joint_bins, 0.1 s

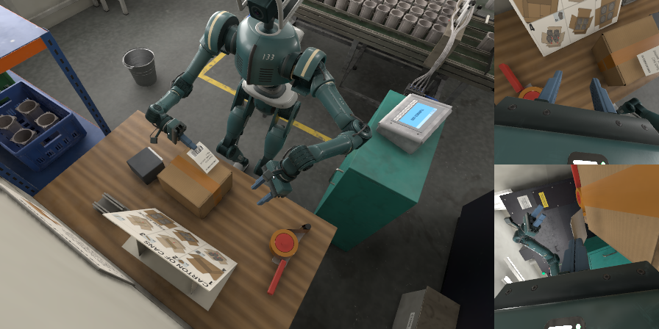R joints 36 20 -22 88 96 -73 -148, 515 -28 210, 7 96 -26, -2 -26 -97, 0. L joints 78 60 -61 88 -89 74 -14, 578 308 281, 45 -36 -82, -63 -77 0, 50. Torso joints 387. Base. Camera 943 456 1099, -46 -25 -85, -54 84 4

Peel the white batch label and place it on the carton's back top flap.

127 127 127 126 127 128 124 0 128 128 128 128 128 128 128 116 128 128 128 128
